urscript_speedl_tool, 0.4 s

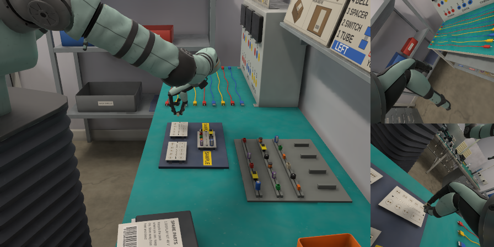R -33 441 1053, 0 100 0, -98 0 19, 1, tips 13 30 105, 14 49 106, 5 37 59. L -360 256 1284, 0 100 0, -38 0 -92, 81, tips 13 10 103, 18 -89 104, 3 -89 105. Base. Camera 511, -1 42 91, 100 2 0

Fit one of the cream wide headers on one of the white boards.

speedl(in_tool([-0.016, 0.029, 0.053, 0.00, 0.02, -0.35]), a=5) # right
rq_move(253) # right
set_thumb([0.000, 0.000, 0.000]) # right
set_index([0.000, 0.000, 0.000]) # right
set_middle([0.000, 0.000, -0.004]) # right
speedl(in_tool([0.000, 0.000, 0.000, 0.00, 0.00, 0.00]), a=5) # left
rq_move(0) # left
set_thumb([0.000, 0.000, 0.000]) # left
set_index([0.000, 0.000, 0.000]) # left
set_middle([0.000, 0.000, 0.000]) # left
set_base([0.000, 0.000, 0.000])
